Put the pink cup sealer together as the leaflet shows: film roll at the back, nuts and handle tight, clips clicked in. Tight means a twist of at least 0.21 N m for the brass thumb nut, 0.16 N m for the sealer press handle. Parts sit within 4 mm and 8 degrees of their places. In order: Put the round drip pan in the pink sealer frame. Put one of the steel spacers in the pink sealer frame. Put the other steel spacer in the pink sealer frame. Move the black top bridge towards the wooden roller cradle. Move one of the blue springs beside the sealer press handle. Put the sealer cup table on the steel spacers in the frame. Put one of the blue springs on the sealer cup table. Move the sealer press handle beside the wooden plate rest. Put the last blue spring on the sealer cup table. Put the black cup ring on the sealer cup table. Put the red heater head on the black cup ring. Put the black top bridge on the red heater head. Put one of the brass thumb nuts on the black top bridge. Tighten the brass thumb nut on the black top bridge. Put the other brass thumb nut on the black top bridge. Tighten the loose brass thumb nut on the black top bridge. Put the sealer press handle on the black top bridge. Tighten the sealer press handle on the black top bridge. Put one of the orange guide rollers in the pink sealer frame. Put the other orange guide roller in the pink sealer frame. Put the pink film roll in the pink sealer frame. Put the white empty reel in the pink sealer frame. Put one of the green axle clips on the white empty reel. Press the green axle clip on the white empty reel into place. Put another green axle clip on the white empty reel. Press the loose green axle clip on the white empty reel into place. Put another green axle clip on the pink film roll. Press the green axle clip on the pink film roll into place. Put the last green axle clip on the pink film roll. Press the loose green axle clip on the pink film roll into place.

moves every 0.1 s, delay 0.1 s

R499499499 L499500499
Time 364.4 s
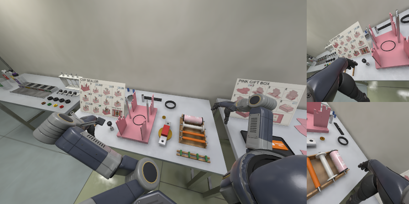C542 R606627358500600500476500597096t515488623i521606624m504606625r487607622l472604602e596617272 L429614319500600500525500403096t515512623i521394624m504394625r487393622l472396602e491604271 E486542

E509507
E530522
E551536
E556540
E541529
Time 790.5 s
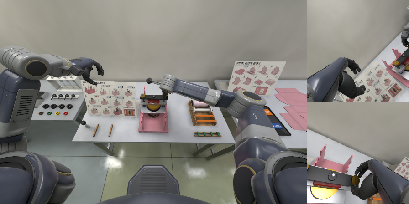C552 R520629365496600500514500599034t515522624i524571625m506570625r490541561l479539557e591579305 L433580348507597525476526407042t516482624i524425625m506424625r490460566l479461560e383587266 E500552

R500499500500451500500r500500502l500500502e530490482
R500499500500456501500r500500502e521486488
R501499501500461502500r500500502
R500499501500464501500r500500502
R500499500500464501500r500500502
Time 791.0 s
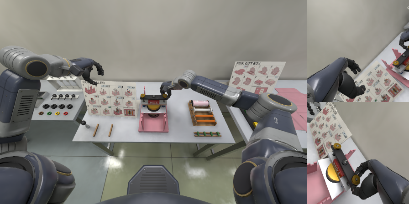C552 R520630365497600497438501579034t515523624i524571625m507571626r490541565l478539559e601575299 L433580348507597525476526407042t516482624i524425625m506424625r490460566l479461560e383587266 E500552

R499499500500463501500
R499499500500461501500
R499499499500458500500e477506515
R499500499500455500500
R499499499500452500500
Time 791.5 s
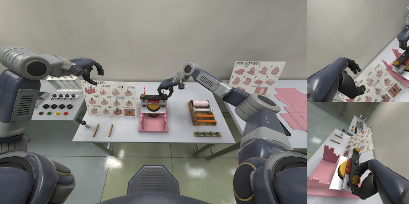C552 R520630366500600495401500514034t515523624i524571625m507571626r490541566l478539559e591579305 L433580348507597525476526407042t516482624i524425625m506424625r490460566l479461560e383587266 E500552

R499499498500456501500
R499499498501465501500e461488520
R500499498501477500500
R501498499500490499500
hold
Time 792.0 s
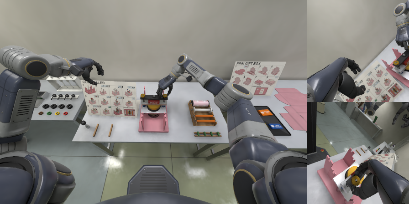C552 R519629365501600495408499460034t515523624i524571625m507571626r490541566l478539559e575575313 L433580348507597525476526407042t516482624i524425625m506424625r490460566l479461560e383587266 E500552

hold
R501500498501500500500
hold
R501500498500500500500
Rt500507500i500493500m500492500
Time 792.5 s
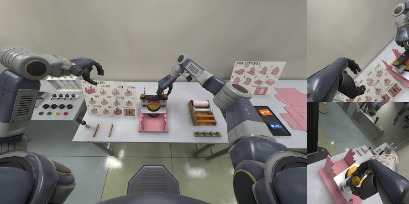C552 R519629365502600496408500460034t515523624i524571625m507571626r490541566l478539559e575575313 L433580348507597525476526407042t516482624i524425625m506424625r490460566l479461560e383587266 E500552

R501500499500501500500t500502500i500498500m500498499
R501500499500503500500t501513498i499494499m499493498r500500498l501500499
R501499499500504500500t502523493i498490497m499490496r500500497l501500497
R501499499500509500500t503532487i498485495m499485494r500500497
R501499498500519500500r500500497
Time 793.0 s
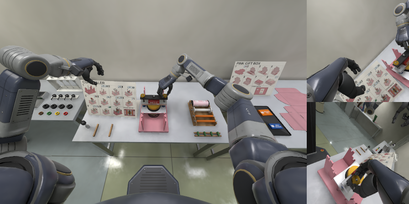C552 R520630365502600495405500468020t514530624i524566625m506564624r490540563l479540557e577576312 L433580348507597525476526407042t516482624i524425625m506424625r490460566l479461560e383587266 E500552

R501499498501530500500t504531488i498484495m500486495r500500497l500500498
R501499498501541500500t505530488l500500498e540507478
R501499498500541501500r500500497l500501498
R501499498500528501500m499486494l500501498
R500499499500518500500r500501497l500501498
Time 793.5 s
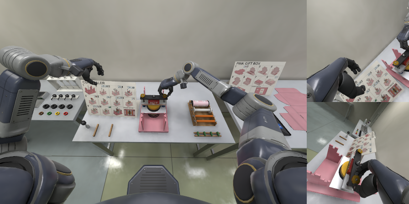C552 R520630366498600496404500529020t514530624i524565625m507564625r490540559l479540554e594579302 L433580348507597525476526407042t516482624i524425625m506424625r490460566l479461560e383587266 E500552

R500499499500514500500e508496496
R500499499500513500500t506531487r500501498l500501498
R500499499500514500500
R500499499500514500500
R501499499500517500500r499501499
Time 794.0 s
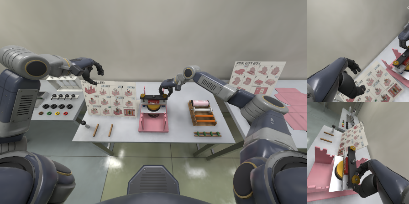C552 R520630365497600496415500553020t515530624i524565625m507564624r490541557l478542551e598577300 L433580348507597525476526407042t516482624i524425625m506424625r490460566l479461560e383587266 E500552

R501499499500526500500
R501500498500534500500
R501500498500537500500
R501500498500537500500
R501500499500539500500
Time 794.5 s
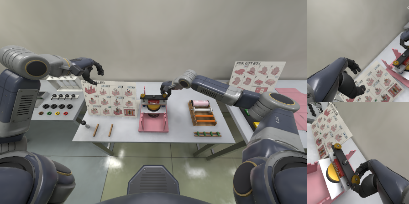C552 R520630365496600498459500591020t515530624i524566625m507563624r490542556l478542551e600573300 L433580348507597525476526407042t516482624i524425625m506424625r490460566l479461560e383587267 E500552

R501500499500543500500
R501499499500547500500
R501499499500550500500e462506522
R501500499500550500500
R501499499500550499500e451504521
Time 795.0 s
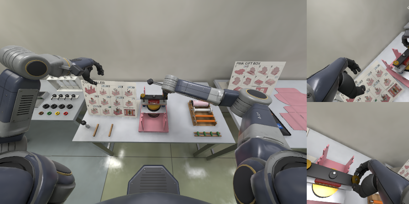C552 R520630365495600503544500590020t515530624i524565625m507563624r490542556l478542551e584577309 L433580348507597525476526407042t516482624i524425625m506424625r490460566l479461560e383587267 E500552

R501499499499549499500
R501499500500540499500
R502499499500529500500e472500507
R502499499500516500500
hold
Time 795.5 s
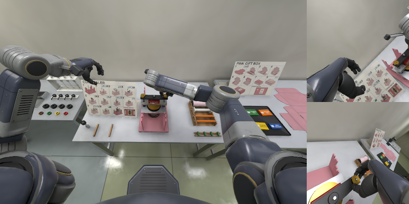C552 R520630364498600505588499547020t515530624i524565625m507563624r490542556l478542551e567578314 L433580348507597525476526407042t516482624i524425625m506424625r490460566l479461560e383587266 E500552

R503499499499501500500
hold
Rt504524491i498488496m499490495
Rt501508498i499496499m500497499
R503499500499499500500t500499500i500501500m500501500
R503499500499497500500t500498500i500502500m500502500
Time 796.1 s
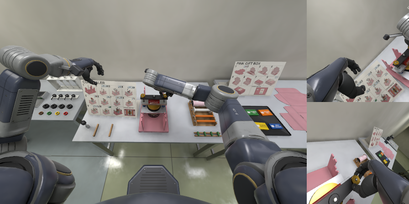C552 R520630364498600505588500547021t515528624i524565625m506563624r490542556l478542551e567578314 L433580348507597525476526407042t516482624i524425625m506424625r490460566l479461560e383587266 E500552

R502500499500493500500t500498500i500504500m500504500
R502500499500484500500t500498499i500505500m500505500
R502500499500474500500t500496499m500505500r500500503l501498502
R502500500500463501500t500497500m500503501r500499504l501497503e536495490
R501500499500455501500m500502501r500498507l500499504
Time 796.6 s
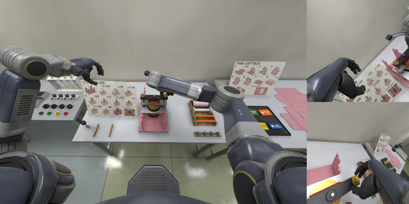C552 R520630365497600503570500572032t515523624i524571625m506569624r490542558l478540552e578577311 L433580348507597525476526407042t516482624i524425625m506424625r490460566l479461560e383587266 E500552

R501499499500452500500l500499503e543495482
R501499499500451500500t500501500r500499505
R500499500500451501500r500500502l501500502e535493480
R500499500500453501500r500500502l501500502
R500499500500458501500e519486489
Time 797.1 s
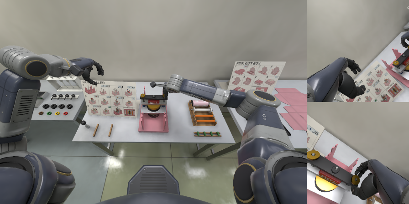C552 R520630365496600499487500599034t515522624i524571625m506571625r490540565l478539557e598574302 L433580348507597525476526407042t516482624i524425625m506424625r490460566l479461560e383587266 E500552

R500499500500462501500l500500502
R500498501500464501500
R500498501500465501500l500500502
R500499500500465501500
R499500499500463501500
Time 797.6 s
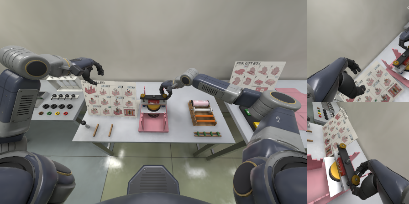C552 R520630366497600496426501567033t515523624i524571625m506571625r490540566l478539559e600574300 L433580348507597525476526407042t516482624i524425625m506424625r490460566l479461560e383587266 E500552

R499500499500460500500
R499499499500456500500e470506519
R499499499500453500500
R499499499501454501500e456492526
R499499499501462501500
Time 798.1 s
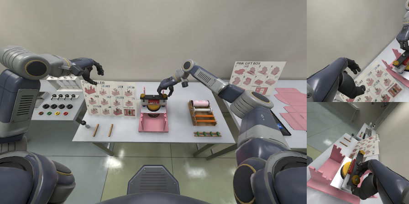C552 R520630365500600495400500493033t515523624i524571625m506571625r490540566l478539560e583576309 L433580348507597525476526407042t516482624i524425625m506424625r490460566l479461560e383587266 E500552

R500499499500473500500
R500499498500486499500
R501499498
hold
R502500499500500500500
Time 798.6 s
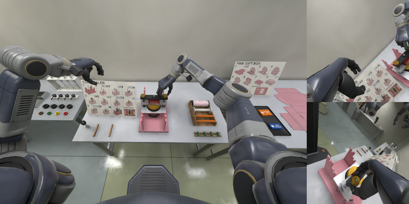C552 R519630365502600495408500460033t515523624i524571625m506571625r490540566l478539560e575574313 L433580348507597525476526407042t516482624i524425625m506424625r490460566l479461560e383587266 E500552

R501500499
hold
Rt500504500i500496500m500495500
R500499498500501500500t500511500i500489500m500490500
R501499498500502500500t500503500i500497500m500499499
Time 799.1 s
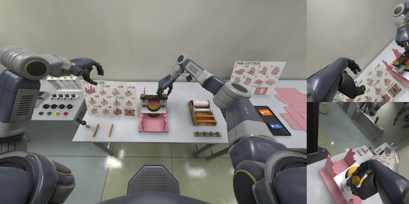C552 R519630365502600495408500460029t515525624i524569625m506568626r490540566l478539560e574574313 L433580348507597525476526407042t516482624i524425625m506424625r490460566l479461560e383587266 E500552

R501499498500504500500t501508498i499499499m500497498r500500499l501500499
R501500498500507500500t502518494i498495498m499494496r500500497l501500497
R501499499500515500500t503528489i498489496m499488495
R500499499501525500500i498488496m499488495r500500497l501500497e528506487
R501499498501536500500t504528489i498487496m500488495r500500497l501501497
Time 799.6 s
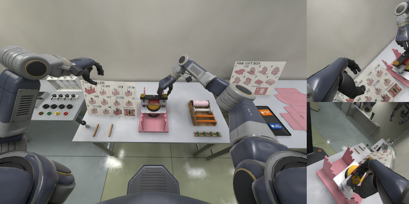C552 R520630365502600495402500478020t515529623i523566624m506564624r490540563l479539557e583576309 L433580348507597525476526407042t516482624i524425625m506424625r490460566l479461560e383587266 E500552

R501499498500543500500t504529488i498485495m500487495e539502478
R501499499500545501500r500500497l500500498
R501499499501543501500r500501497l500500498
R500499499501535500500e518486490
R500498499500526500500
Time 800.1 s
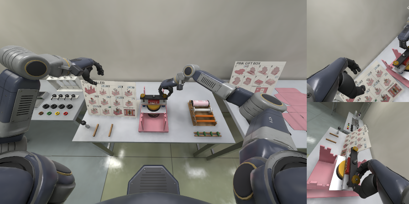C552 R520630365498600496415500552020t514530623i523566624m506564624r490540559l479540553e599574300 L433580348507597525476526407042t516482624i524425625m506424625r490460566l479461560e383587267 E500552

R500499499500515501500r500501498l500501498
R500499499500506501500
hold
Rm499486494r500501499l500501499
hold
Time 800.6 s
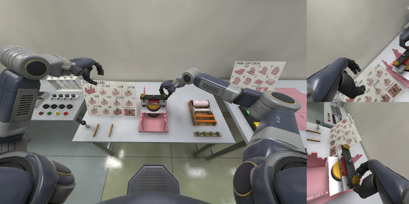C552 R520630365496600497426499567020t514530623i523565624m506564624r490541557l478541551e601572299 L433580348507597525476526407042t516482624i524425625m506424625r490460566l479461560e383587266 E500552

R500499499500505500500
R500499499500510500500
R500499499500515500500
R500499499500518500500
R501499499500520500500e497490504
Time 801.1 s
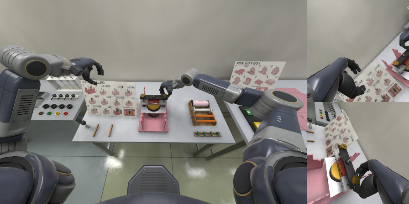C552 R520630365496600497439500579020t514530623i523565624m505563624r490542556l478542551e601570300 L433580348507597525476526407042t516482624i524425625m506424625r490460566l479461560e383587267 E500552

R501499499500520500500
R501499499500520500500
R501499499500521500500
R501499500500521500500
R501499500500520500500e490499508
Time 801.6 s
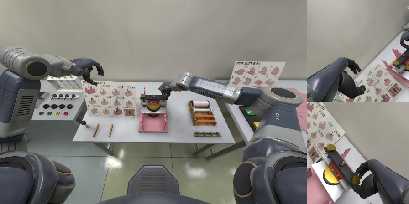C552 R520630365495600499472500596020t513530623i523565624m505564624r490542556l478542551e599569302 L433580348507597525476526407042t516482624i524425625m506424625r490460566l479461560e383587266 E500552

R501499499500520499500
R502499499500521499500
R502499499500521500500
R502499499500521500500
R503499499500521500500t511530489i498487496m500485493r499501500e483501510
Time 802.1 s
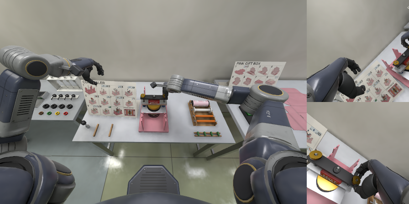C552 R520630365495600501509500600020t509530623i523564624m506564624r490542556l478542551e592570306 L433580348507597525476526407042t516482624i524425625m506424625r490460566l479461560e383587266 E500552

R503499499500520500500
R503499498500516500500t514530489i498488496m499484493
R503499498499511500500
R503499498499508499500t516530488
R503499498500507500500
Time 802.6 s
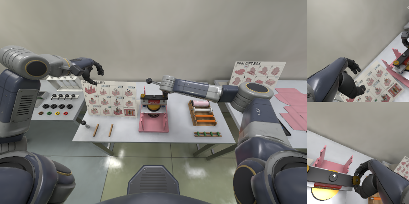C552 R520630365495600502536500593018t508530623i525564624m505563624r489543556l478542551e586571309 L433580348507597525476526407042t516482624i524425625m506424625r490460566l479461560e383587266 E500552

R502499499500507500500t516529488i496486495
R501499499500509500500
R501499499500513500500e487499506
R502499499500518500500t517530487i496484494m500487494
R499499500500520500500m500491496
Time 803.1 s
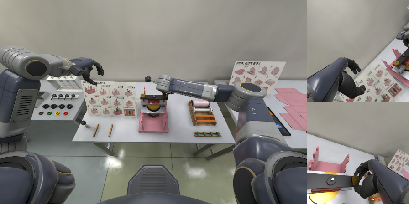C552 R521630365496600503552500585017t511530623i523565625m505559623r489543556l478542551e581571312 L433580348507597525476526407042t516482624i524425625m506424625r490460566l479461560e383587267 E500552

R498499501500520500500
R497499502500520500500i497483494m500498499e478501507
R498499502500520500500
R498499501500517501500
R498499501501512501500
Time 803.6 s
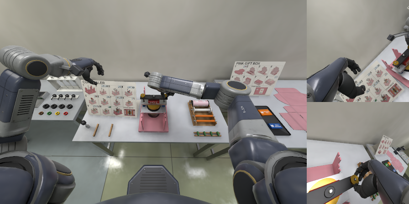C552 R521630364498600503579500561014t510532623i523565625m505556621r489543556l478542551e571573315 L433580349507597525476526407042t516482624i524425625m506424625r490460566l479461560e383587267 E500552

R498498503501506501500
Rt516526489i499482494
hold
R498498504501500500500i499482493m500499500
hold
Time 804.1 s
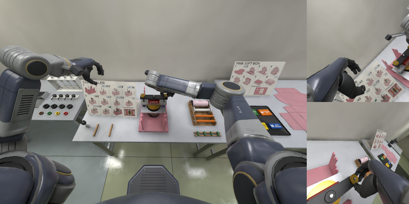C552 R521630364498600503584500554011t511534622i523565625m505555621r489543556l478542551e569574316 L433580349507597525476526407042t516482624i524425625m506424625r490460566l479461560e383587267 E500552

R500500500500500500500t516527488i498481493
Rt517527488
Rt515525489i497483493m500497498
hold
Rt512522492i497484494
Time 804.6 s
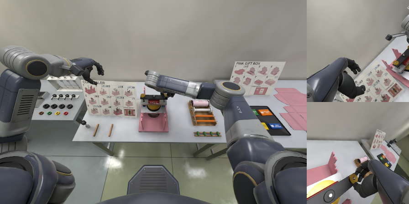C552 R521630363499600503584499554009t513534622i523565624m505552619r489543556l478542551e570574315 L433580349507597525476526407042t516482624i524425625m506424625r490460566l479461560e383587267 E500552

R498499504501499501500t506510497i499493498m500501501
R497498506t500499500i501500500m500502501
R497498506501497501500t501498500i501502501m500504502
R497498505501494501500t502498500i501503500m500505501
R497498504501487501500t503498500i501504500m500506501
R498498504501478501500t503493500i500507500m500514503r500498502l500499501
